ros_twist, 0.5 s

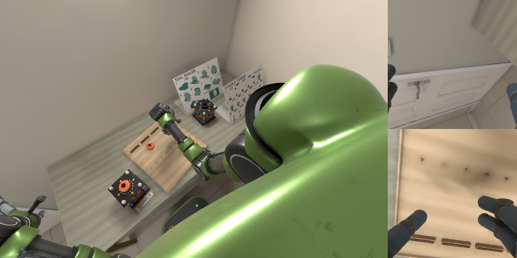R 573 -249 121, -4 5 -100, -50 86 6, 60, tips 0 -39 145, 12 38 147, -12 38 146. L 524 427 301, 80 37 -47, -43 -20 -88, 126, tips 0 75 145, 12 -74 147, -12 -74 147. Base. Head -40 57. Camera 87 -44 901, 42 -34 -84, -64 -77 0

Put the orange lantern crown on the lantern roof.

right_twist: {linear: {x: 0.044, y: 0.214, z: -0.067}, angular: {x: -0.03, y: -0.03, z: 0.00}}
right_gripper: {position: 0.061}
right_thumb: {thumb_x: 0.000, thumb_y: 0.000, thumb_z: 0.000}
right_index: {index_x: 0.000, index_y: 0.000, index_z: 0.000}
right_middle: {middle_x: 0.000, middle_y: 0.000, middle_z: 0.000}
left_twist: {linear: {x: 0.000, y: 0.000, z: 0.000}, angular: {x: 0.00, y: 0.00, z: 0.00}}
left_gripper: {position: 0.126}
left_thumb: {thumb_x: 0.000, thumb_y: 0.000, thumb_z: 0.000}
left_index: {index_x: 0.000, index_y: 0.000, index_z: 0.000}
left_middle: {middle_x: 0.000, middle_y: 0.000, middle_z: 0.000}
cmd_vel: {linear: {x: 0.000, y: 0.000}, angular: {z: 0.000}}
head: {pan: 0.00, tilt: 0.00}
